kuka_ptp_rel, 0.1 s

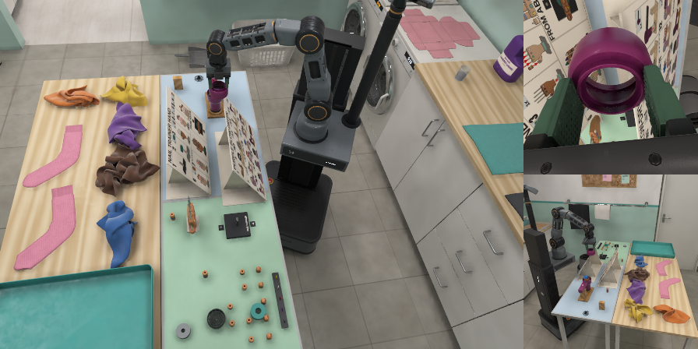R joints 82 10 102 1 68 -108, 119 -413 346, 1 -1 -100, -43 90 -1, 55. Torso joints 558. Base. Camera 1165 12 1347, -55 -10 -83, -29 96 7

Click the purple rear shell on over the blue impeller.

PTP_REL {A1 2.98, A2 2.06, A3 -2.18, A4 0.03, A5 0.12, A6 -2.99}
GRIP(46.6)
